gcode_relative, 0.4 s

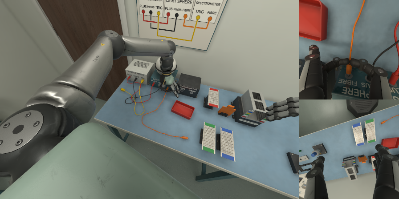R 496 -261 1170, 0 0 -100, 0 100 0, 126, tips 0 -75 145, 23 74 147, 0 74 147, -23 74 147. L 634 233 897, -2 -15 -99, -18 97 -14, 0, tips 0 11 129, 23 -84 143, 0 -7 131, -23 -80 145. Base. Head 33 51. Camera 119 41 1477, 52 34 -78, 55 -84 0

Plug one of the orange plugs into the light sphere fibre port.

T2 G91 G1 X2.9 Y1.9 Z-3.5 A0.4 B0.3 C-1.0 S0.0
